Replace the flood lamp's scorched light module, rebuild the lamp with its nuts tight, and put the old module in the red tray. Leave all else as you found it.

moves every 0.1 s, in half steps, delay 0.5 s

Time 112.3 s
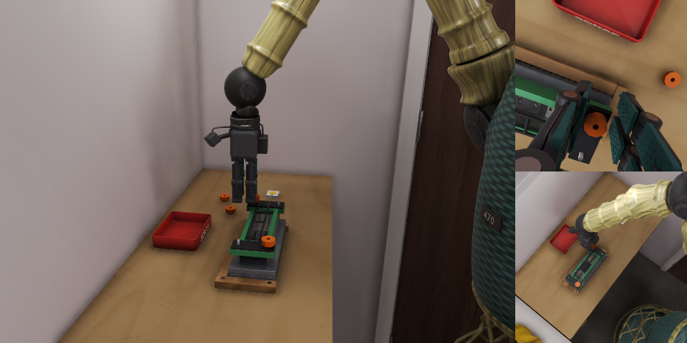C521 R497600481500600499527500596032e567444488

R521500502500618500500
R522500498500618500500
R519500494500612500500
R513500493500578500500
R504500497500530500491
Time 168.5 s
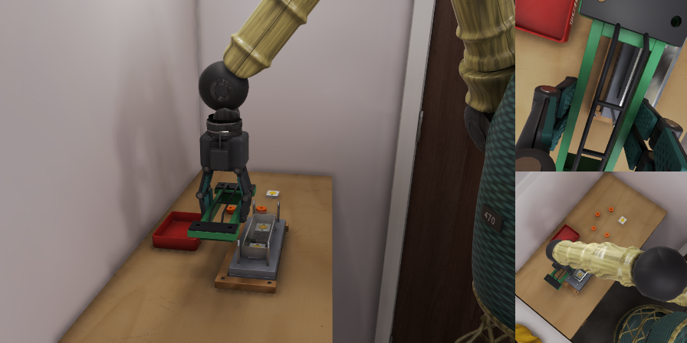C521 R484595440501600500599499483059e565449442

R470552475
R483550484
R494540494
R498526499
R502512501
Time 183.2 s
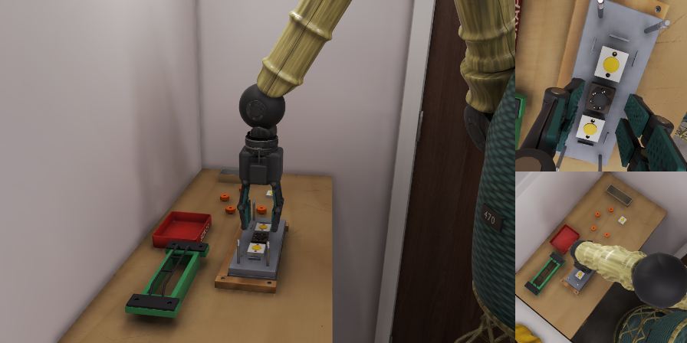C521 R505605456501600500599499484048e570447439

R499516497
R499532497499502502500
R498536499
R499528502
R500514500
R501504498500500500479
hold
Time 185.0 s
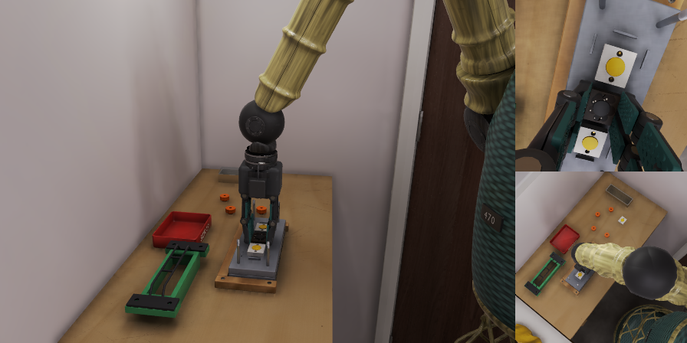C521 R505612455500600499599500483032e564450441

R498456490e536480497
R493450478e538478505
R485454460e529482509
R478462443e519488510
R473470429e506492514
R472476421e500498509
R476484435e494502508
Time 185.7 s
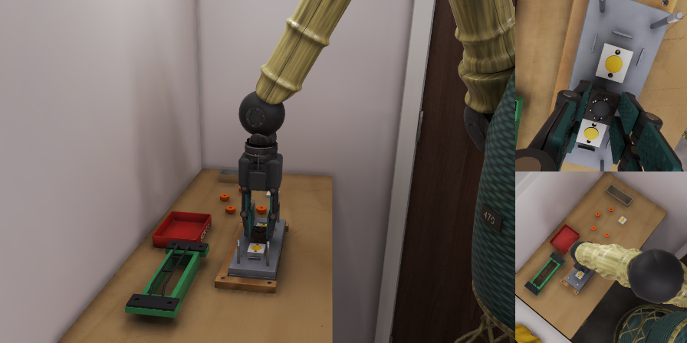C521 R505605454500600499599500483032e571446441

R482494449e488504510
R484502457e486508501
R482510457e479512498
R481526447e464522495
R478544443e454532484
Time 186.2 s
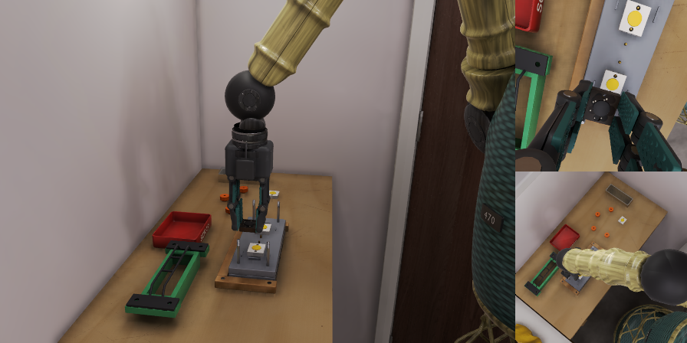C521 R498596437500600500599500483032e573445442

R478564443e440542486
R481574447e435548486
R486572463e439544495
R493562478e449538502
R498546492
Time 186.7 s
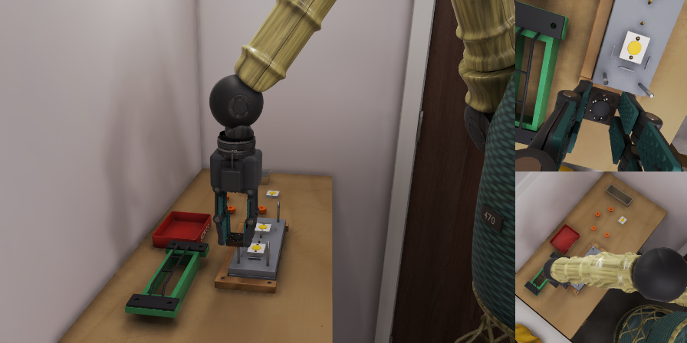C521 R494599426500600500599500483032e568448441

R501530498
R500514500
R500504500
hold
hold
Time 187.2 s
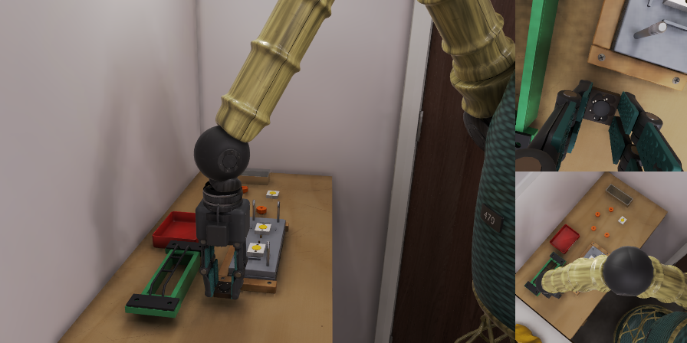C521 R489618414500600500599499483032e551461438

R502500501500500500510
R502500501500500500508
hold
R500500500
R500490500
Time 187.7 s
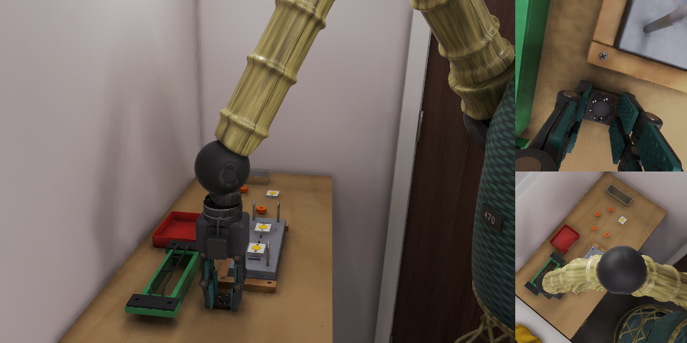C521 R489621414500600499599500483032e550462438

R500472500
R503446511500500500504
R507422529
R511414551500500500508
R513424573e549450565
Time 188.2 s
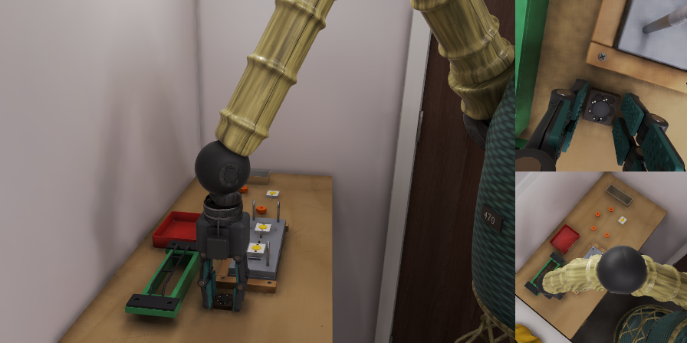C521 R489620414500600499599500483040e550461438

R518446589e538458573
R521470600e527468571
R522486607e519478569
R521496609501502498500e515484569
R522500612e513486568
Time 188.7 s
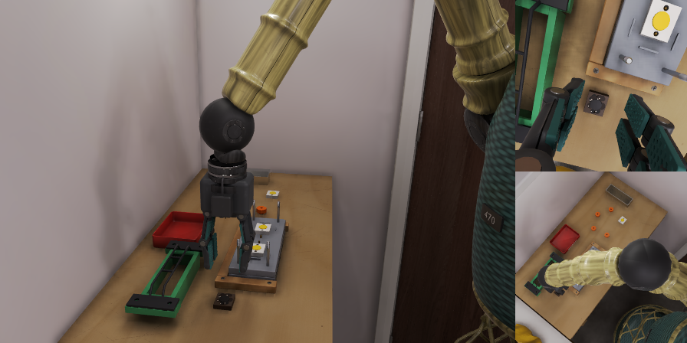C521 R491603422500600499599500483048e560452444

R522500612e514486567
R523500610502502501500e515488565
R523500610e517492566
R521502609e518494564
R522504612e515498565
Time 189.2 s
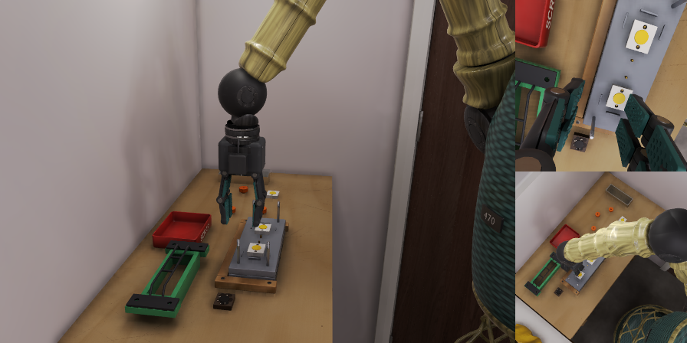C521 R497597453500600499598499482048e568443468

R523510610e512500563
R521516609e505506562
R519524608503502499500e499510561
R520530606e496516562
R520534606
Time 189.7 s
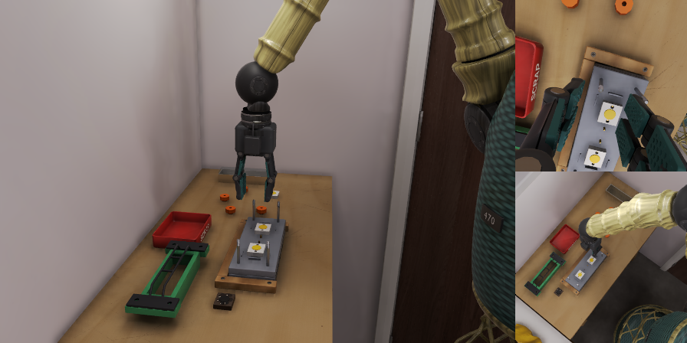C521 R503597479500600498598500482048e572441484

R520536606
R519534603
R519534601e497524564
R517528586e499522556
R513522564502502501500e498516538
